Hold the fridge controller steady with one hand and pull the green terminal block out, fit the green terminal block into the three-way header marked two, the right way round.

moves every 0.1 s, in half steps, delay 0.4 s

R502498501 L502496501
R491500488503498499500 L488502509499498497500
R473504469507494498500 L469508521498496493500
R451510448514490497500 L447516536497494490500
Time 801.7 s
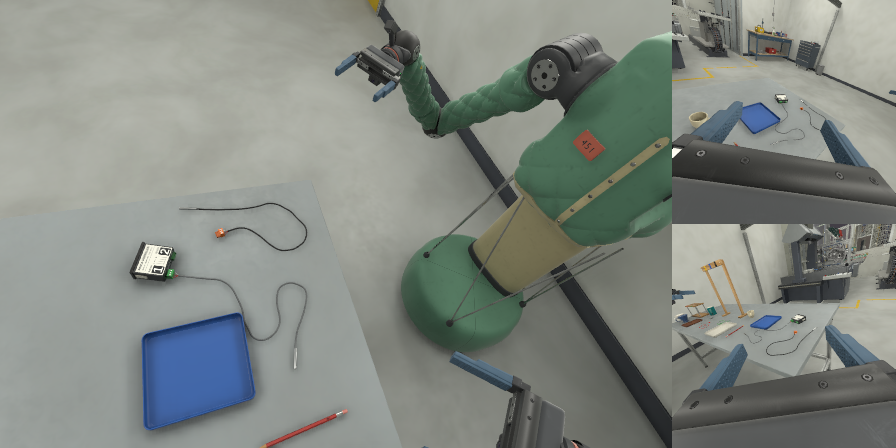C555 R531623444439509422421496561110e637710533 L550609269413517547548502588110e708658236

R436514435517488495500 L430520547497492486500
R429514426518488496500 L422526553497492484500
R427514425520486497497 L422526553497492484497
R427512425521486495500 L423526553495490485500
R429512426521486495486 L426526552495490485489
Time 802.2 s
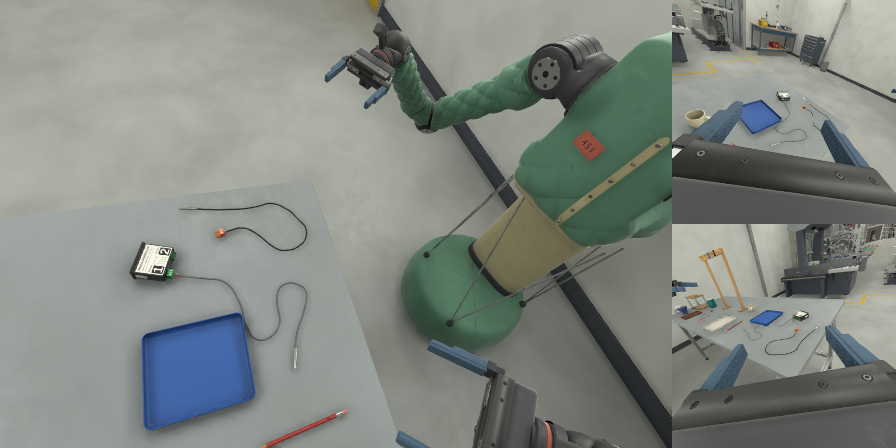C555 R523625435443516419418494557110e627707535 L542612275413522544545501589110e702657236

R429512426521486495500e387444466 L426526552495490483500
R427512425521486495489 L426528552495490483489
R427512425518486496500 L426530552495490483500
R429512426518486496488 L429530551497490484489
R427512425521486495500e408460420 L428530553497490484500
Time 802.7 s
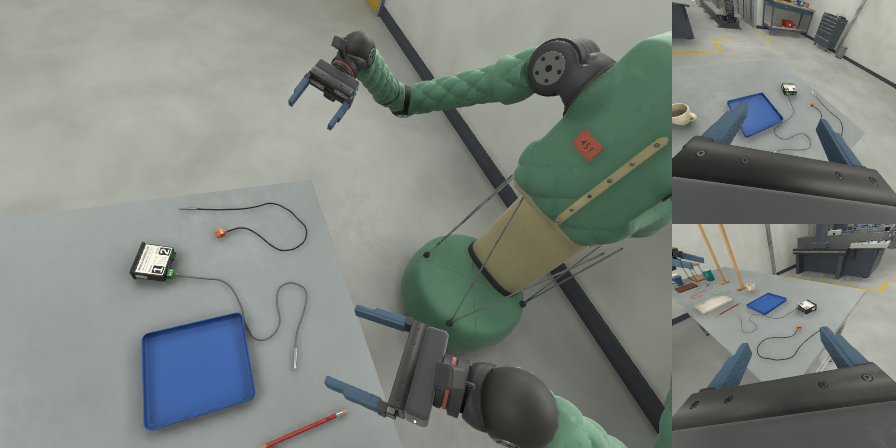C555 R503630415455533417411488544096e596692534 L520620289414537536538498592096e680655241

R429512426521488495489e414464409 L429532551495490485489
R428512423520486497500e419464405 L429532551495490485500
R431514426518486496489e426464403 L431534550497492484489
R429514426518486496500e431462397 L430536552497492484500
R431516426520488497489e436458394 L432538548495490483489
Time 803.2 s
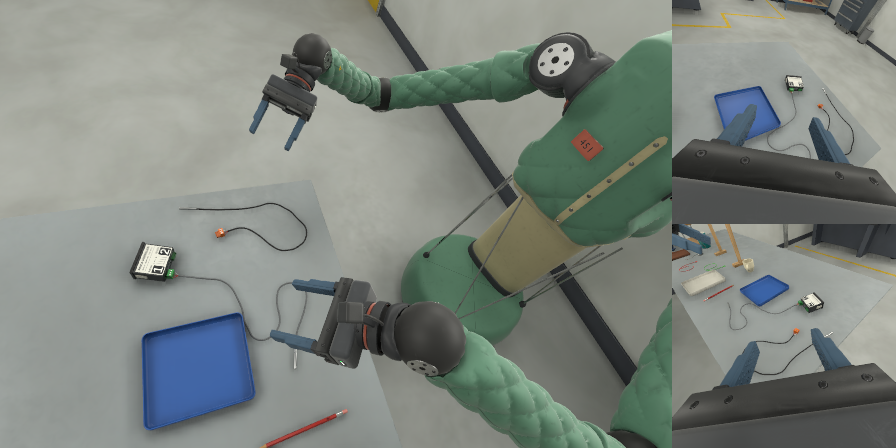C555 R482635395467550420406486530063e570679520 L499629303418551527529496596064e657652251

R431518426520488497500e439454391 L433538546495490485500
R430522424521486495494e443450386 L430542547495490485494
R433526427519486494500e450448384 L433546544497490486500
R433526425520486497500e456444380 L433548546497490484500
R436532424520486497500 L433552544495490483500
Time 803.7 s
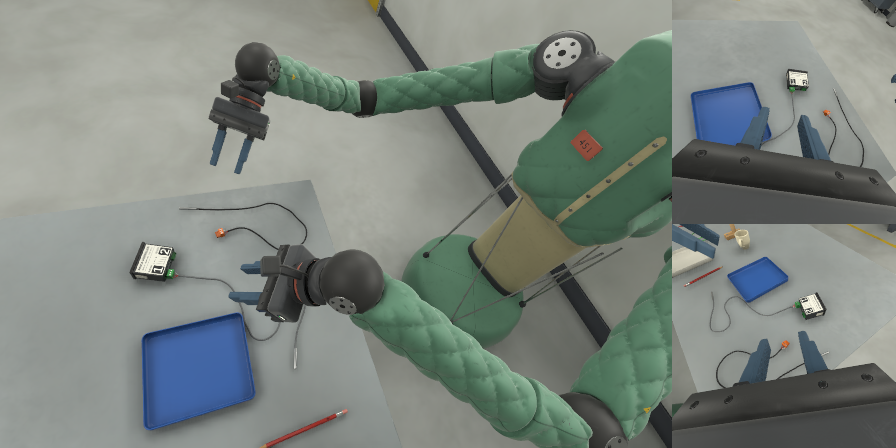C555 R460641374481567428402487513040e548666491 L477641318426564518520496598041e631646269

R438538425520488497500 L435554538495492485500
R443546428520488497500 L439560533495492485500
R450556427520486497500 L442566530497490484500
R465558438518488498500 L451562523497490486500
R481554453515490499500 L466554513497492490500
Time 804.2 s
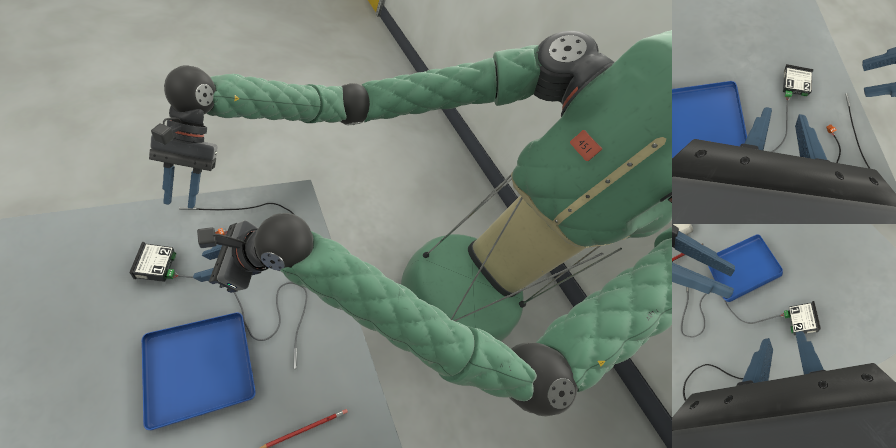C555 R443650357493578438400491500034e538654469 L460654329434574510512498599035e616642285

R493544472511494500500 L478540507496496492500
R502530482508496501500 L489526500498496495500
R505516491504498499500 L496512501
hold
R503498499 L503498499500500500500
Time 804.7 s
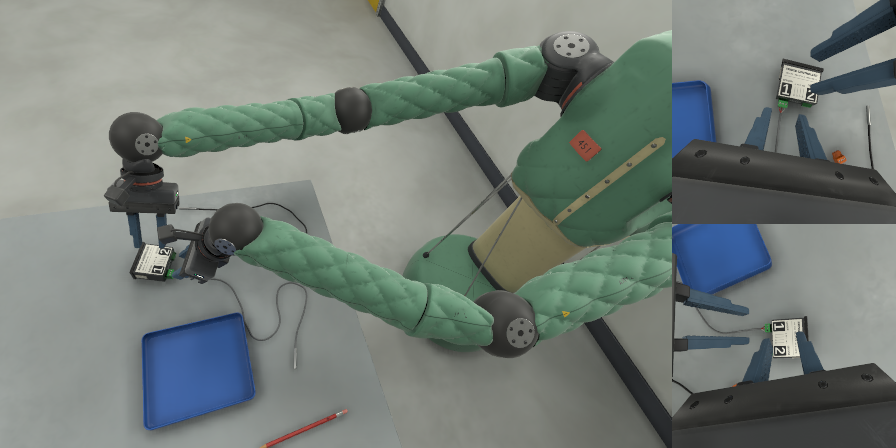C555 R431665341502587451401495487034e534638441 L446671335443582503505500600035e602636306

hold
L504496501500500500496
R503502499 L502500501
R501512498 L498508499
R499518496 L494514498
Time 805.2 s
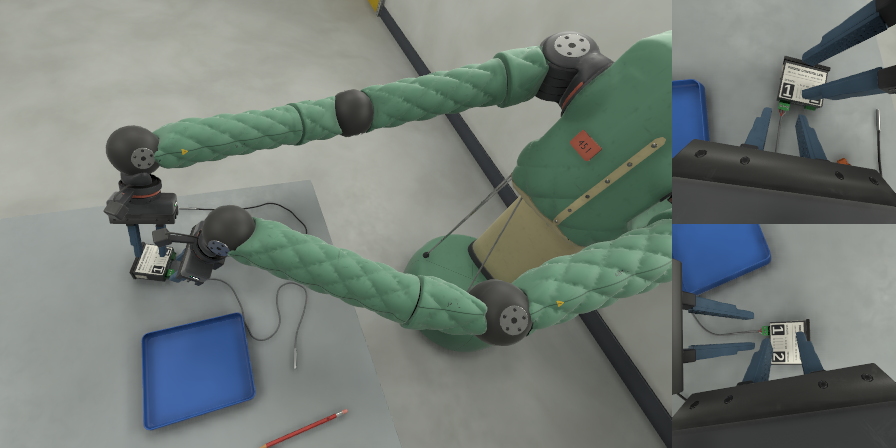C555 R431669340503588453401496486034e534636437 L444674335445583501503500600035e600635311

R501518496 L494516498
R503514497 L494516500
R504510501501500503500 L496514501
R504508499 L498510499
R504514499 L501508498
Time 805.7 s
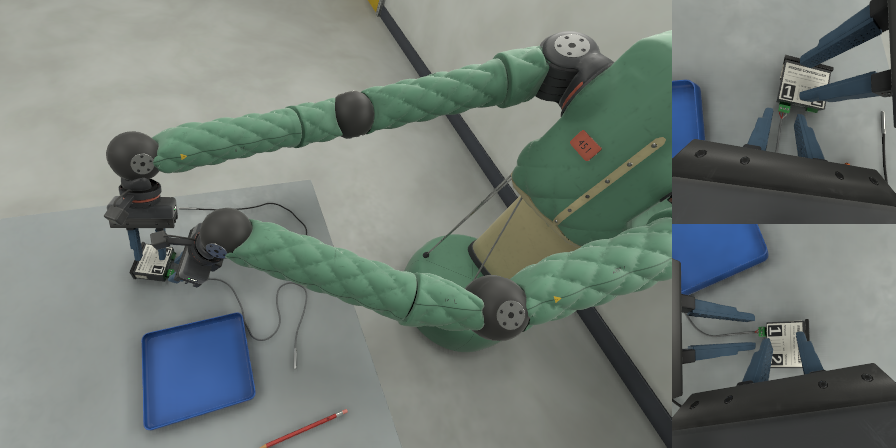C555 R430673339503588453401496486034e535637435 L443678335445583501503500600031e599634314

R504522499 L503506499502500501500
R504532499 L502504501
R503538499
hold
hold
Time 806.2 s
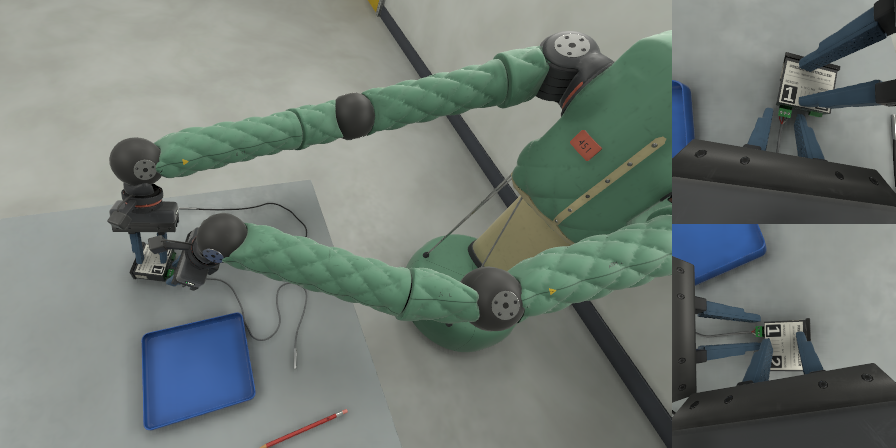C555 R430675339502589453401495486034e535637435 L441681335445583501503500600031e598634317

L501500496500500500490
R504538499
hold
hold
L503496499500500500479
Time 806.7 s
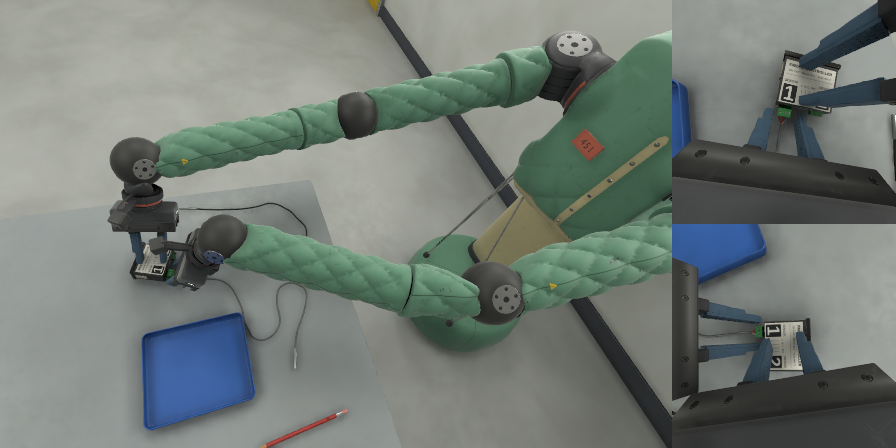C555 R430675339503588453401495486034e535636433 L441682335445583502503500600031e597634319

hold
hold
hold
hold
hold
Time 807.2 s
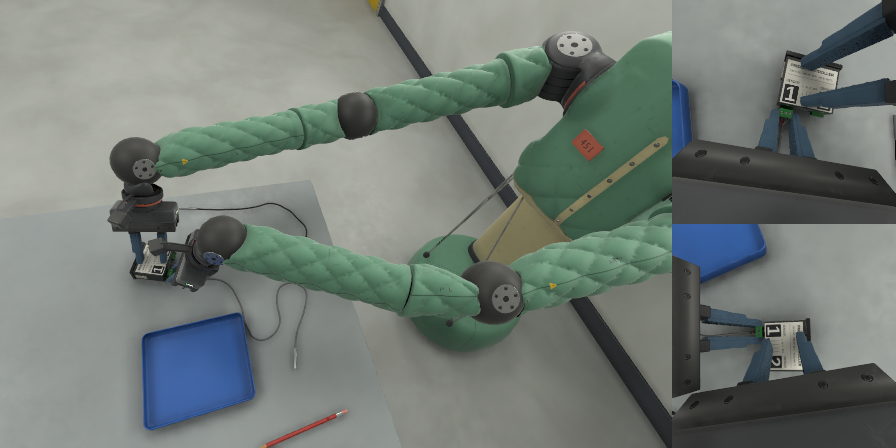C555 R430675339503588453401495486034e535637434 L441682335445583502503500600015e597634319

L507496498501500498500
L511496500499500496500
L515496499
L519496500
R503538499 L520496499
L520496499
L515498499
L513502498501500503500
hold
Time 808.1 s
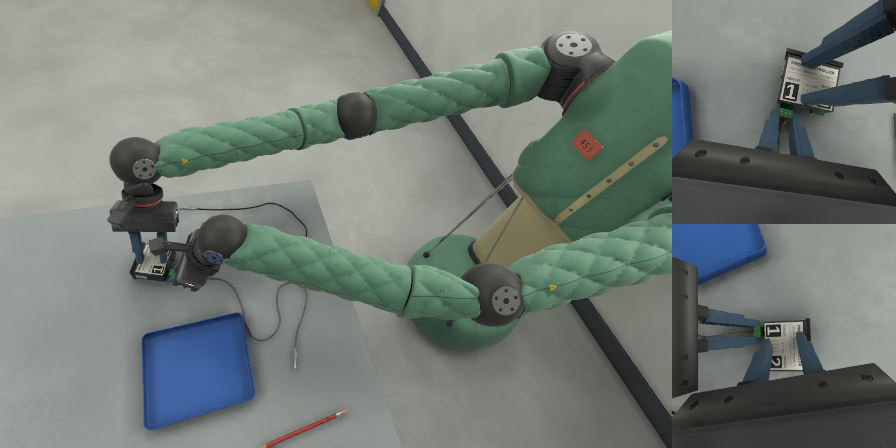C555 R430675339503588453401496486034e535637434 L442682335446584502503500600015e598634318

L504498499
R504538499502500501500
hold
hold
hold
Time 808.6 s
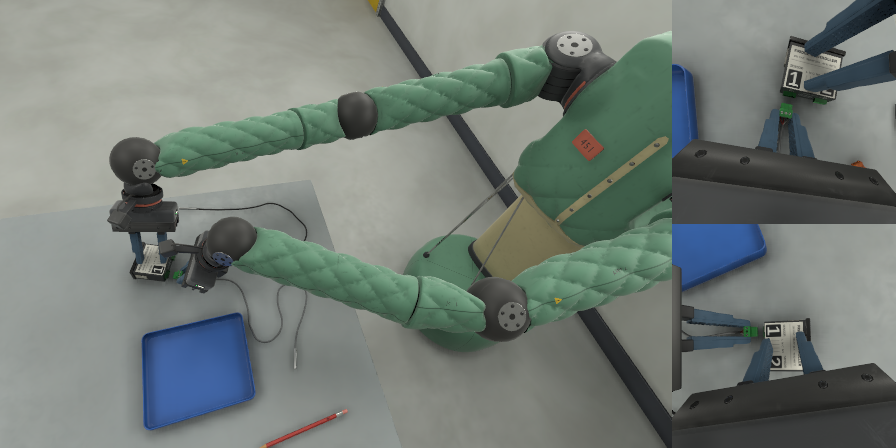C555 R430675339503588453401496486034e535636433 L446682335445584502503500600015e601638313

L505496498
hold
L504496499
hold
hold
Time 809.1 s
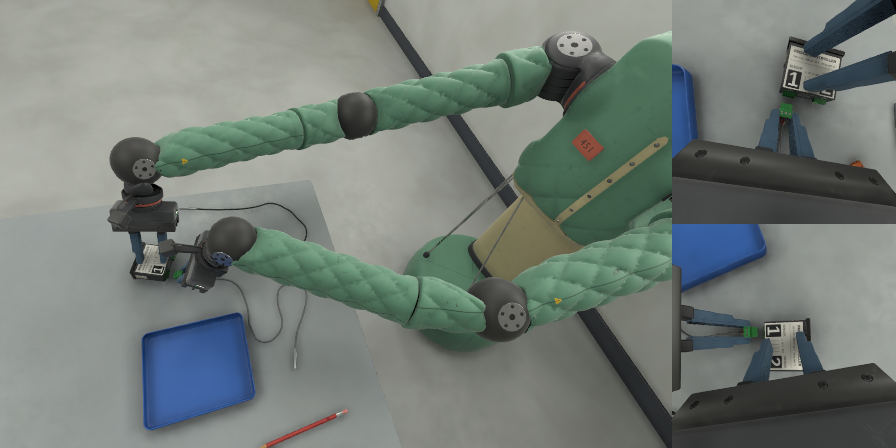C555 R430675339503588452401496486034e535637434 L446682335446584502503500600015e601638312

hold
L503496514
L504496529499500502500
L502498543
L496502545501500503500
L493502536
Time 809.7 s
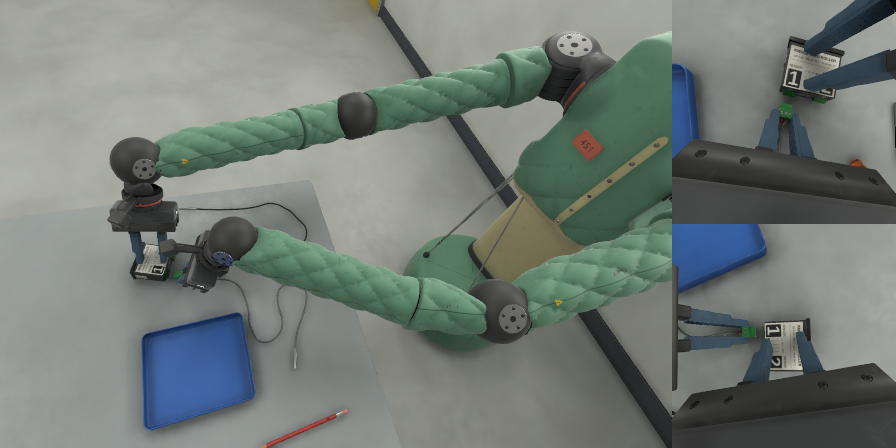C555 R430675339503588452401496486034e535637434 L446682335446584502503500600015e601638312

L493502521499500502500
L495498509
hold
hold
L503498499
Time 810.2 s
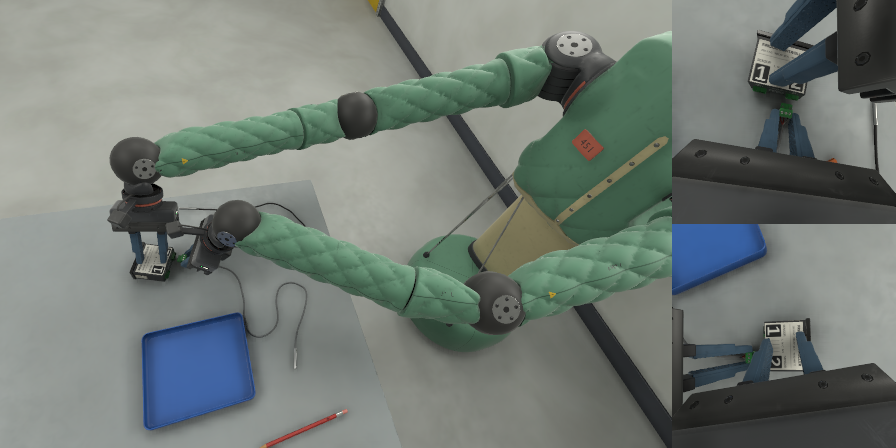C555 R430675339503588452401496486034e535637434 L445682345444583502503500600015e600639316

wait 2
L500498500
L500498500501500498500
L497498501
L494498500
L492496499
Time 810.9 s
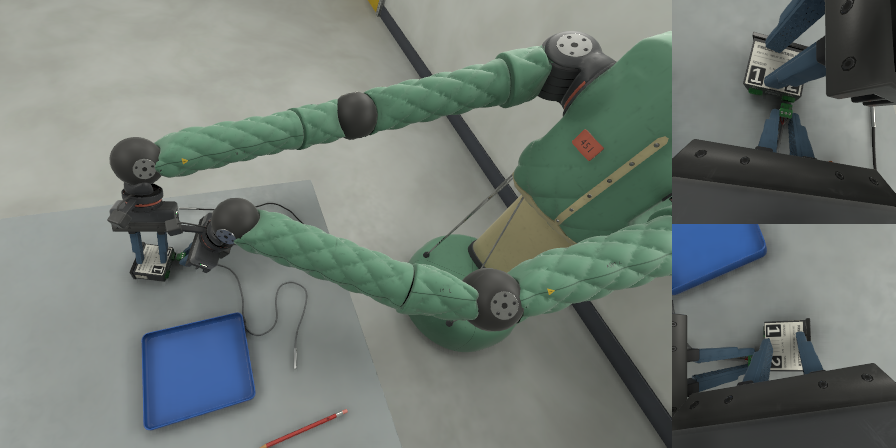C555 R430675339503588452401496486034e535637434 L444682346444583502503500600015e599638318

L494496498
L492498499499500502500
L492498499
L490498499501500503500
L487498500501500504500
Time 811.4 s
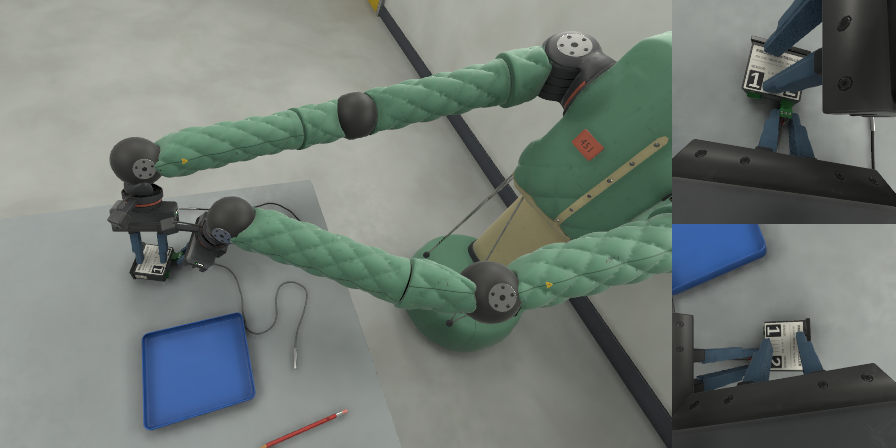C555 R430675339503588452401495486034e535637433 L443682346445583502503500600015e598636320

L487498500
L489498500
L492498499
hold
hold
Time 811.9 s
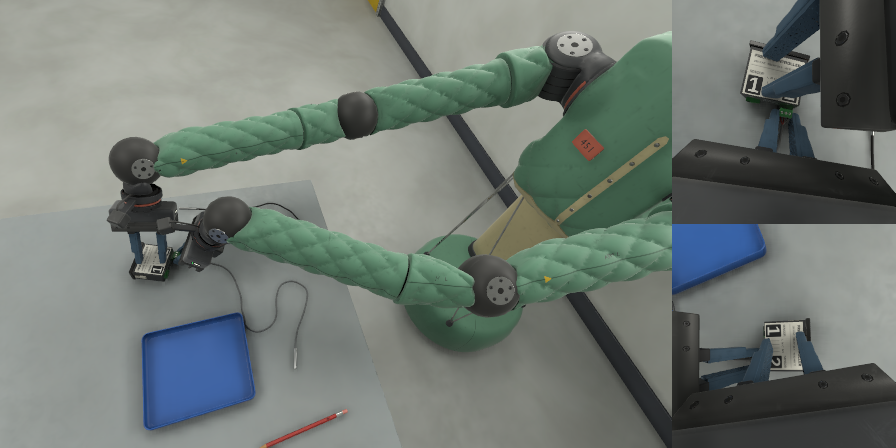C555 R430675339503588452401495485034e535636433 L441682346444583502503500600015e596635323

R509540499 L498498499501500503500
L503498499500500500500
L504498499
L506498500
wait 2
R508538501 L506498500502500501516
hold
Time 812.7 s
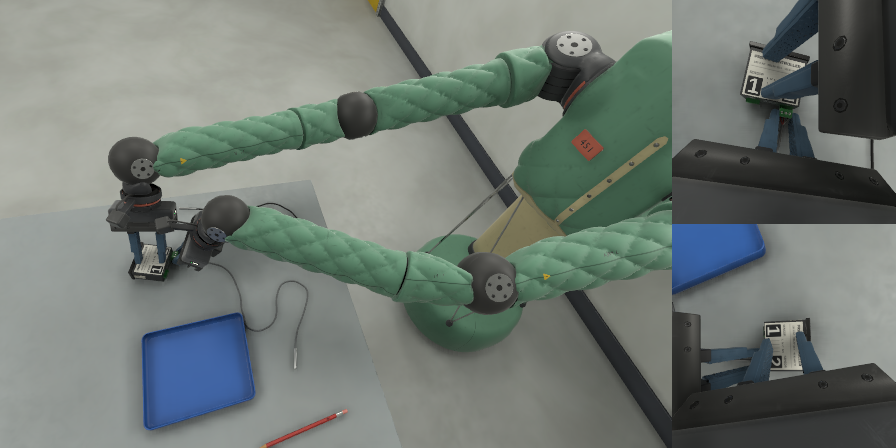C555 R430675339503588452401495485033e535636433 L440682346445583501503500600015e596634324

hold
hold
R509538499 L503498499
hold
hold
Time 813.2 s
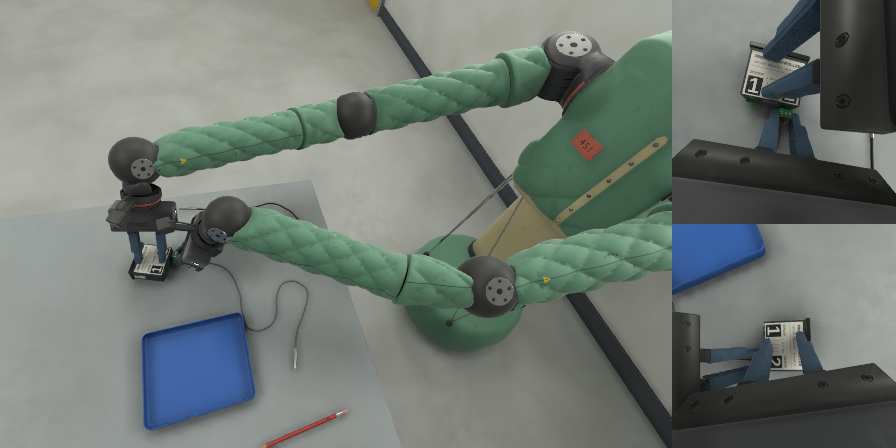C555 R430675339503588452401495486033e535636433 L441682346444583502503500600027e597635322

hold
R509522499e508502471 L511484500
R510502501 L517470500e498502499
R513472505 L527454497e506506483
R518440515502500501510 L537444498500500500513
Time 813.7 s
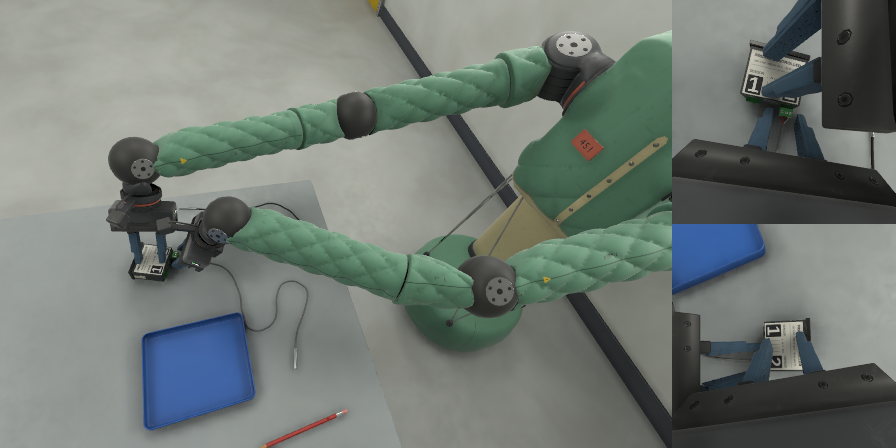C555 R430675339503588452401495486033e535636433 L441682346444583502503500600031e597635323

R526416533 L547426498
R534422548500500500526 L555422501500502500530
R535436555 L556426499
R533446550498500499506 L552434497501500498506
R529456544 L547444498
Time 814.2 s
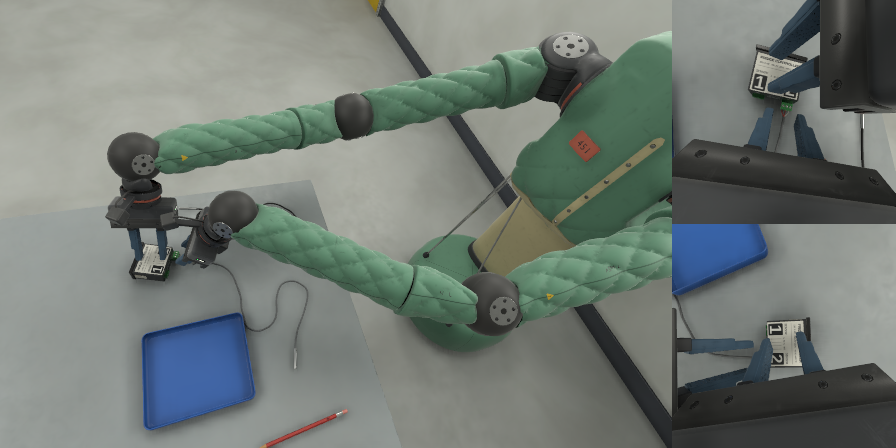C555 R432668341503589454401495486034e534638441 L446673345444583502503500600031e601637311

R522468533 L539456499
R514480520501500498500 L524474498
R506490506
L502498501500500500500
hold
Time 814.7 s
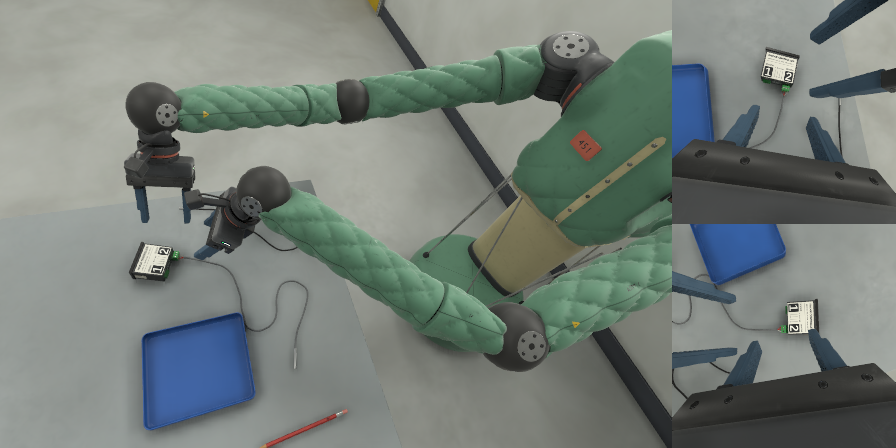C555 R440653354502589453401495486066e533641457 L460656345444583502503500600066e606636298

hold
L504496499
R506494500
R507492498 L504496499
hold
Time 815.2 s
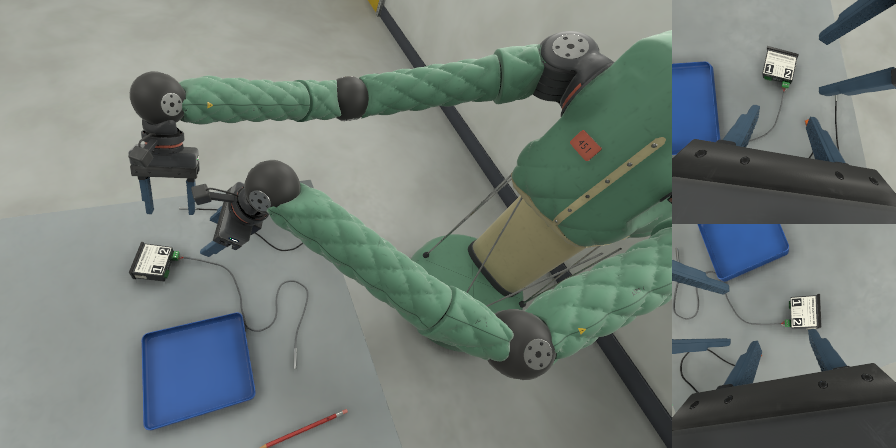C555 R440652356503589454401496486066e533641457 L461654345445583502503500600066e606635297

hold
hold
hold
hold
hold
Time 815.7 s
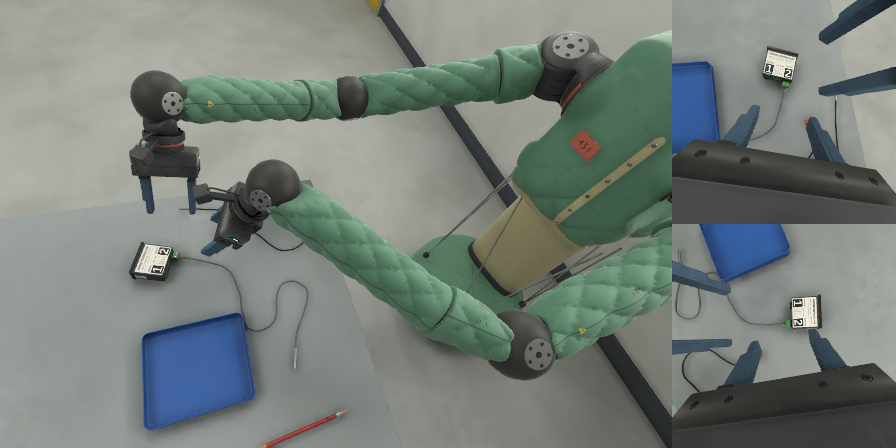C555 R441651356503589454401496486066e533641457 L461654345445583502503500600066e607635297

hold
hold
hold
hold
hold
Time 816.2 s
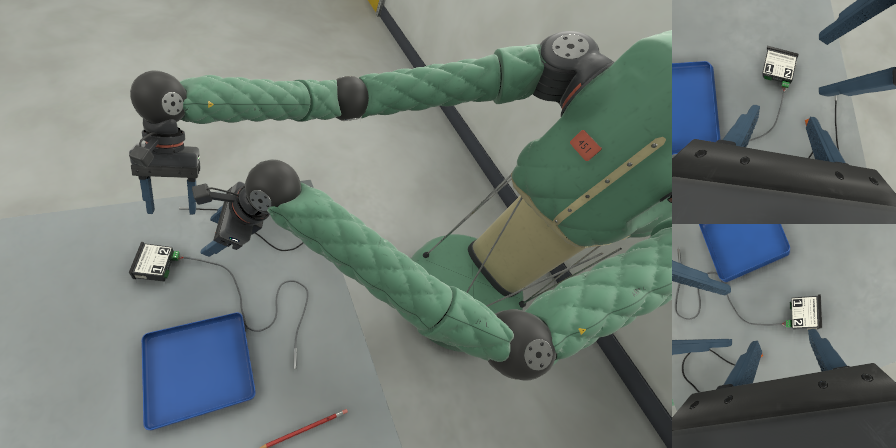C555 R441651356503589454401496486066e533641457 L461654345445583502503500600066e607635297

hold
hold
hold
hold
hold
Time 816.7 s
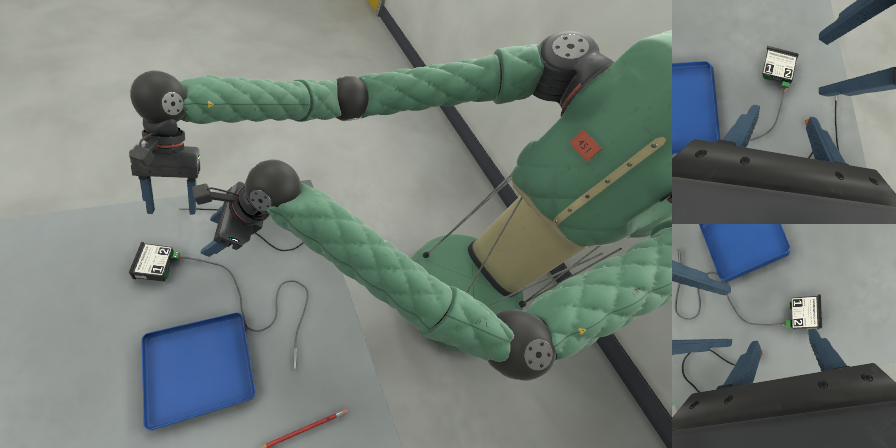C555 R441651356503589454401496486066e533641457 L461654345445583502503500600066e607635297

done
